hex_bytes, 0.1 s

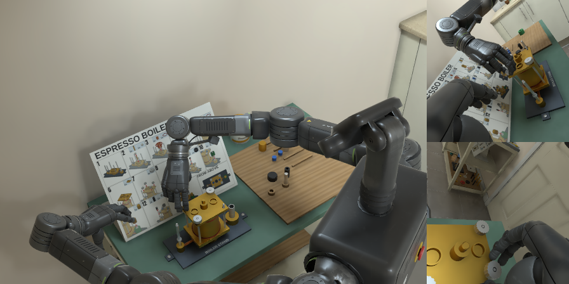R -149 1125 1012, 0 100 -4, -11 -4 -99, 26, tips 15 26 124, 24 67 125, 6 68 125, -10 40 66, -21 39 60. L -318 1072 857, 19 96 21, -61 28 -74, 96, tips 15 12 123, 21 -106 124, 4 -106 125, -13 -107 122, -28 -104 102. Base. Camera 1281, -4 66 75, 100 6 0

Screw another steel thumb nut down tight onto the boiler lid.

800800800800800800BF280781F8008007E78008007D98008008008008008008007FE805801800800800000800800800800800800800800800800800800800800800800800800
